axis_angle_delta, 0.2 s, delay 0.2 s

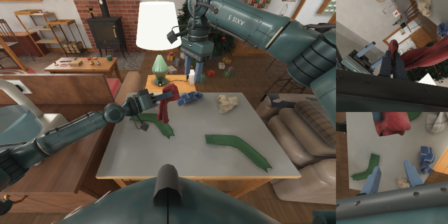R 547 -93 1088, 0 0 -100, 88 47 -1, 50. L 499 -3 1028, 47 -88 0, 68 37 -64, 6. Base. Head 0 45. Camera 111 0 1321, 71 0 -71, 0 -100 0

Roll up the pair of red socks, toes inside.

right position: 0.0 0.0 0.0; rotation: 0.82 -0.43 0.37 0.1
left position: 0.0 0.0 0.0; rotation: 0.48 -0.88 0.00 42.6; gripper: 0.4
base: 0.0 0.0 0.0
